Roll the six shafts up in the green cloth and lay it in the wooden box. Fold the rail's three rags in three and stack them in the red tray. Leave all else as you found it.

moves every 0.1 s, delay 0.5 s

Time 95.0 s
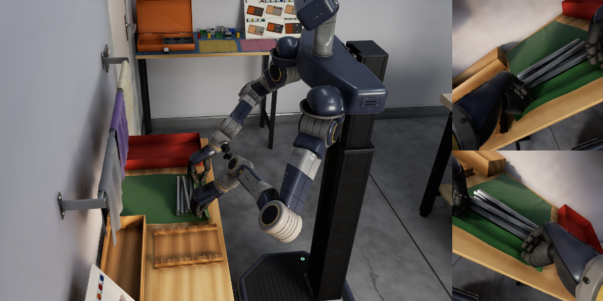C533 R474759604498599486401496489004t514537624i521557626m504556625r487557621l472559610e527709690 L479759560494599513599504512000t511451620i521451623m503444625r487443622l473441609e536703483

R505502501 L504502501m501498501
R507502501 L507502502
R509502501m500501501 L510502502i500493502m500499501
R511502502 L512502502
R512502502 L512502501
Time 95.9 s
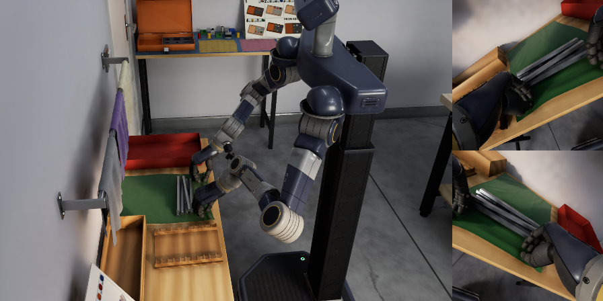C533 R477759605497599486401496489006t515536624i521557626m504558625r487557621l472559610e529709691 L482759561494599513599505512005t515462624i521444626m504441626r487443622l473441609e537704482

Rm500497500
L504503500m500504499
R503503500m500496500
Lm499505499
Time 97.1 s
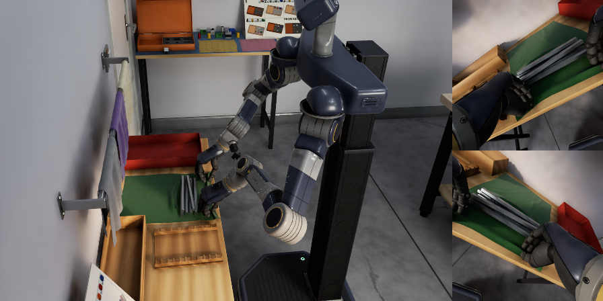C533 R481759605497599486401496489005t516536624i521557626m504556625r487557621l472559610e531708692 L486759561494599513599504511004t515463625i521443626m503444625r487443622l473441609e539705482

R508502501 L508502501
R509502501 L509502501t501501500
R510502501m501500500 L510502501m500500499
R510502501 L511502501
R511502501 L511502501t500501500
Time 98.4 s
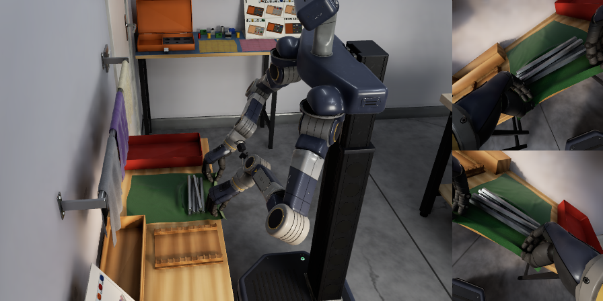C533 R488759606497599486401496489006t516536624i521557626m504558626r487557621l472559610e534708693 L493759562494599513599504511006t516464624i521443626m504443625r487443622l473441609e541705481

Lm500502500
hold
hold
R502500501500500500500m501499500 L502500500
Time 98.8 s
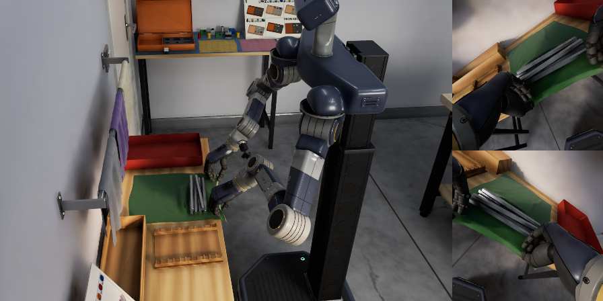C533 R490759606497599486401496489006t516536624i521557626m504558626r487557621l472559610e535708694 L495759562494599513599504511006t515464624i521443626m504442625r487443622l473441609e541705481

R502497502 L502497500500500500500m500502500
R502493502500500501500 L502492499500500502500
R502489502500500503500 L502489498500500503500m500500499
R502490502500500505500m500501500 L503490498500500505500m500499500
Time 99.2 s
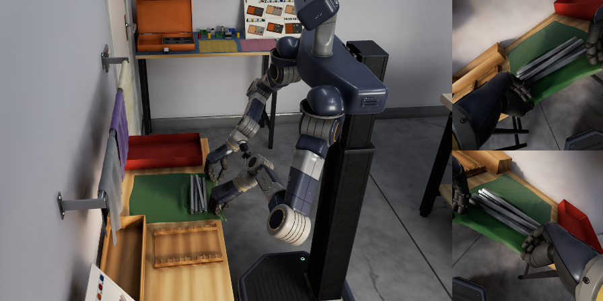C533 R490759606497599486401496489005t516536624i521557626m503557625r487557621l472559610e535708694 L495759562494599513599504511006t515464624i521443626m504443626r487443622l473441609e541705481

R503492501499500507500 L504492499499500507500
R505493501499500510500e505495505 L505493499499500510500
R508494502499500511500e474480507 L506493500499500512500
R507495502499500509500e434462500 L508494500499500512500
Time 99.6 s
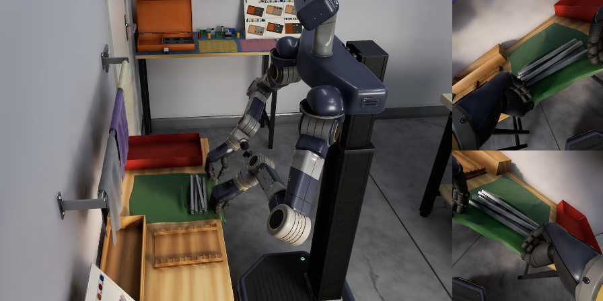C533 R490756607495599486401494489005t516536624i521557626m504556625r487557621l472559610e535707695 L495756562492599513599506511005t515464624i521443626m504445625r487443622l473441609e541705481

R501497500499500505500e437466492 L507495499499500512500e492498502
L505496499499500510500e489496503
Le493498502
hold
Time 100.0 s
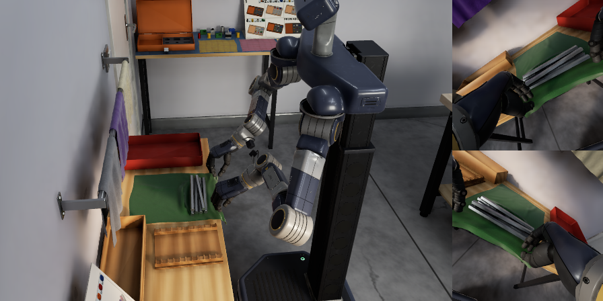C533 R492753608482597484403480489005t516536624i521557626m504557625r487557621l472559610e532702697 L497753561478597512597521511006t515464624i521443626m504444625r487443622l473441609e543705480

R502499500
hold
L499500500
R498500499 L498500500 B498500500
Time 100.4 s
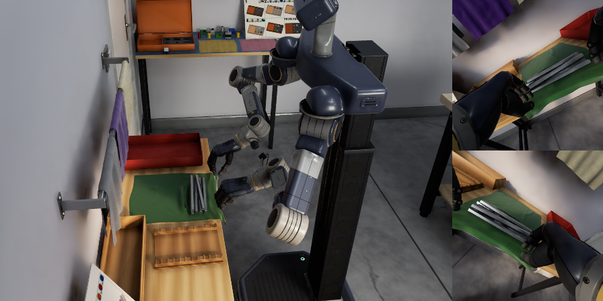C533 R491752608478596483404476489005t516536624i521557626m504557625r487557621l472559610e517694695 L498751561465593510594534511006t515464624i521443626m504444625r487443622l473441609e540704481

R496500499 L497500499 B495500500
R495500500 L495500499 B493500500
R494499500 L493499499 B492500500
R491499499e495496499 L491499499 B490500500
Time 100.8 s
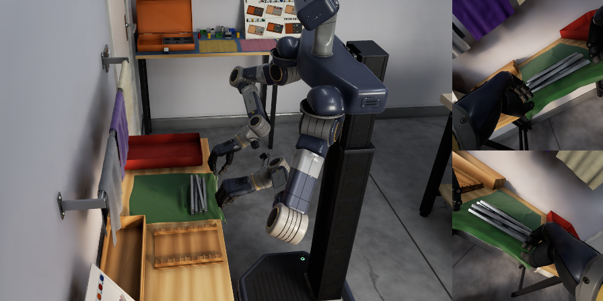C533 R492752608478596483404476489005t516536624i521557626m504557625r487557621l472559610e517694695 L498751561466593510594533511006t515464624i521443626m504444625r487443622l473441609e540704481

R489500499e494495498 L489500499 B488500500
R487500499 L488500499 B487500500
R487499499 L487500499 B486500500
R487499498 L486499498 B485500500
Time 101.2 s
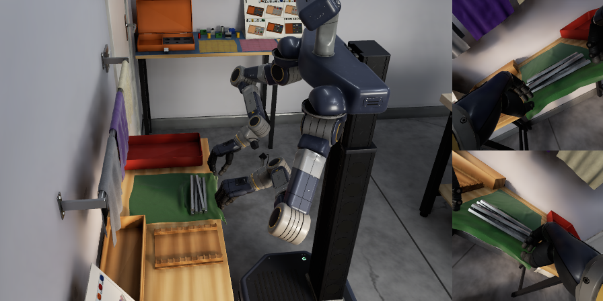C533 R492752608478596483404476489005t516536624i521557626m504557625r487557621l472559610e519693695 L498751561466593510594533511006t515464624i521443626m504444625r487443622l473441609e542704481

R486499498 L486499498 B484500500
R485499498 L485499498 B484500500
R485500499 L485500498 B485500500
R486500499 L486499499 B485500500
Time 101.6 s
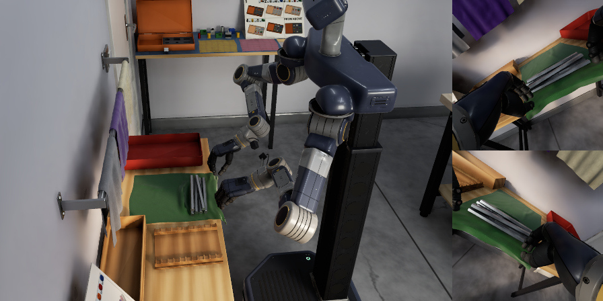C533 R491752608478596483403476489005t516536624i521557626m504557625r487557621l472559610e522692695 L498751561466593510594533511006t515464624i521443626m504444625r487443622l473441609e547703481

R486499499e493496497 L486500499 B485500500
R487499498e492495497 L488499499 B486500500
R489500499 L489499498 B488500500
R490500499500500501500 L490499498 B490500500
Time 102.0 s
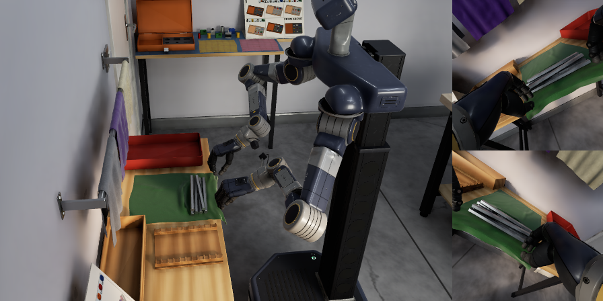C533 R492752607478596484403476489005t516536624i521557626m504557625r487557621l472559610e526691695 L498751561466593510594533511006t515464624i521443626m504444625r487443622l473441609e552702481

R492500499 L492500499 B491500500
R493499499 L493500500 B492500500
R496499500 L496500500 B494500500
R498499500 L498499499
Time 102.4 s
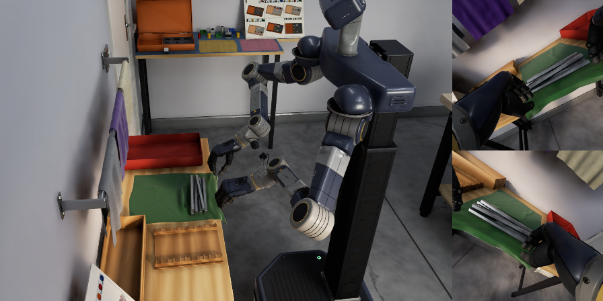C533 R492752608478596484404476489005t516536624i521557626m504557625r487557621l472559610e531689695 L498751561466593510594533511006t515464624i521443626m504444625r487443622l473441609e558701483

Le497497500
L500500500
hold
hold
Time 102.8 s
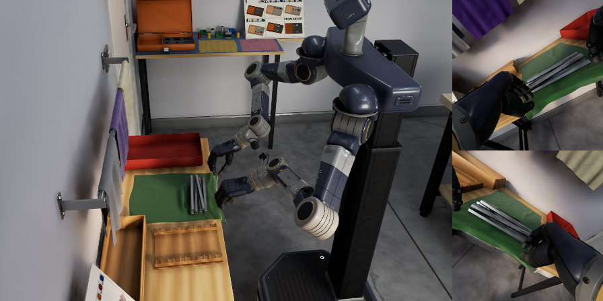C533 R492752607477596483404475489005t516536624i521557626m504557625r487557621l472559610e533689695 L498751561466593510594533511006t515464624i521443626m504444625r487443622l473441609e560701483

hold
Le509508501
Le525521504
L501500500e535528508
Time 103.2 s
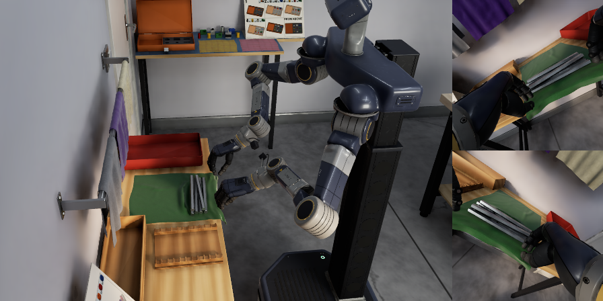C533 R491752607477596484404476489005t516536624i521557626m504557625r487557621l472559610e533689695 L498751561466593510594533511006t515464624i521443626m504444625r487443622l473441609e560700483

Le537529511
Le536528515
Le535526518
Le533523520
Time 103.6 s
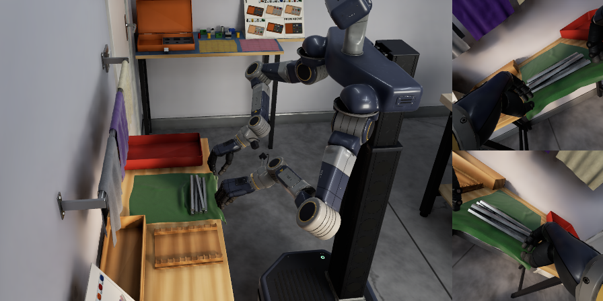C533 R491752608477596483404475489005t516536624i521557626m504557625r487557621l472559610e534689695 L498751561466593510594533511006t515464624i521443626m504444625r487443622l473441609e565704484

L501500500e531520522
Le529518524
Le527516525
Le524513526
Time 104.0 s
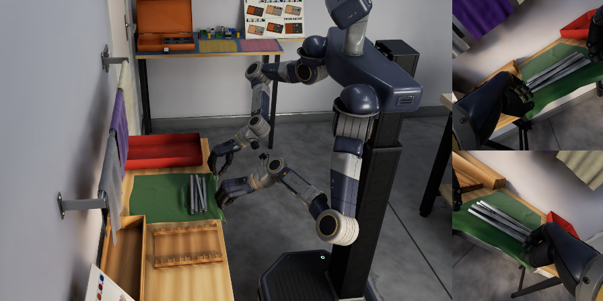C533 R491752607477596483404475489005t516536624i521557626m504557625r487557621l472559610e534689695 L498751561466593510594533511006t515464624i521443626m504444625r487443622l473441609e580716490

Le521511525
Le519509524
Le516508523
Le511505518
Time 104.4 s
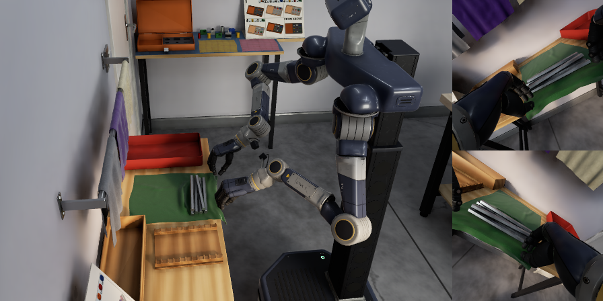C533 R491752608477596483404475489005t516536624i521557626m504557625r487557621l472559610e533689695 L498751561466593510594533511006t515464624i521443626m504444625r487443622l473441609e593724501

hold
hold
hold
Re508508501
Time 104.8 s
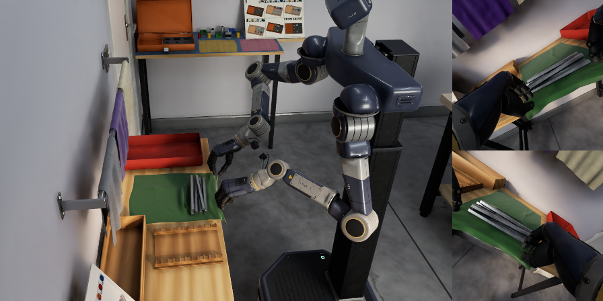C533 R491752608477596483404475489005t516536624i521557626m504557625r487557621l472559610e533689695 L498751561465593510594533511006t515464624i521443626m504444625r487443622l473441609e602728511

Re522523503
Re533533502
Re537535499
Re538534494
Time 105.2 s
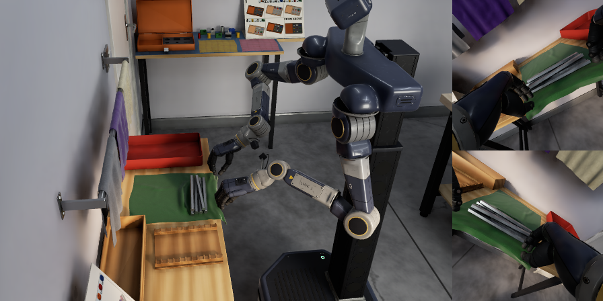C533 R491752608477596483404475489005t516536624i521557626m504557625r487557621l472559610e533689695 L498751561466593510594533511006t515464624i521443626m504444625r487443622l473441609e603729513

Re538533490
Re538531486
Re537529483
Re535526480
